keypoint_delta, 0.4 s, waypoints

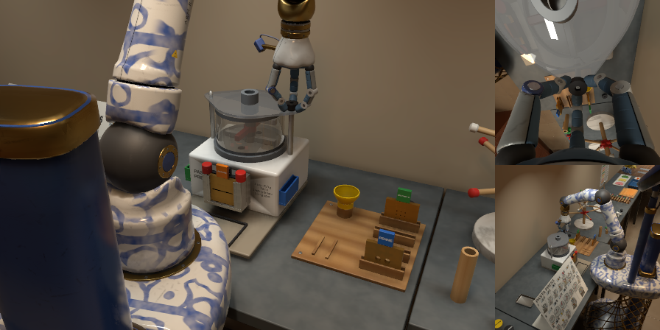R 91 397 989, -1 100 0, 93 1 36, 21, tips 0 -19 146, 17 10 145, -16 8 145. Base. Camera 654, -1 48 88, 100 2 0

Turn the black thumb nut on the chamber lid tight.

R500499501513501512489500487t500527484i467481475m532482474 B500500500
